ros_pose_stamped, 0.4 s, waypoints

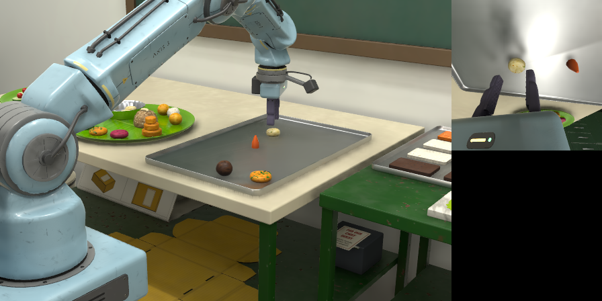R 711 41 47, 0 0 -100, -91 -41 0, 42. Camera -417 -755 435, 73 60 -32, 63 -77 0
pose: {position: {x: 0.7113, y: 0.0411, z: 0.0469}, orientation: {x: -0.839, y: 0.544, z: 0.000, w: 0.001}}
gripper: {position: 0.0421}

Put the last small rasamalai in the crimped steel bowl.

pose: {position: {x: 0.7114, y: 0.0400, z: 0.0190}, orientation: {x: -0.839, y: 0.544, z: 0.001, w: 0.001}}
